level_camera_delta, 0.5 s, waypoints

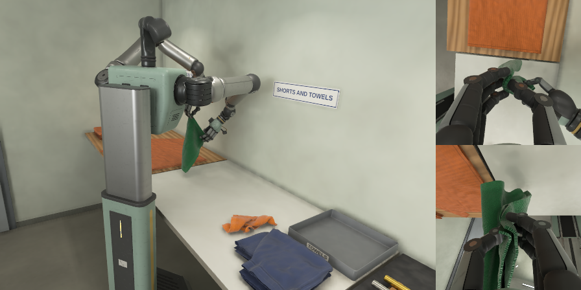R -69 486 1701, -67 74 -9, 34 19 -92, 4, tips 0 -7 143, 23 5 145, 0 14 147, -23 8 145. L -148 339 1687, -20 94 28, 82 -1 58, 3, tips 0 7 143, 23 -6 144, 0 -13 147, -23 -4 144. Base. Camera 722, 1 30 95, 100 -5 0

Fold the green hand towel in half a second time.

R521494490497509491496t500508497i500498499m500491497r500498499 L505503498497493496497t500492496i500501500m500509497r500501499 B500500500
